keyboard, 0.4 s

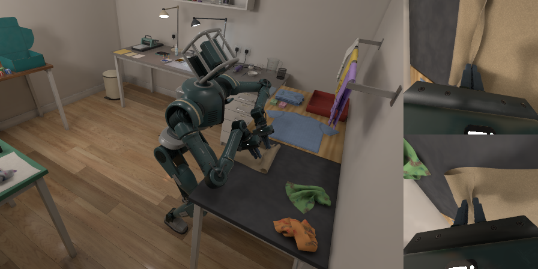R 351 787 970, 59 80 -12, -70 58 42, 14. L 442 810 1089, 38 80 -47, -70 58 41, 2. Base. Camera 1592, 4 57 82, 100 -6 0

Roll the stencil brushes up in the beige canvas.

R> d18 r10 w3 i5 j8 z44 L> x2
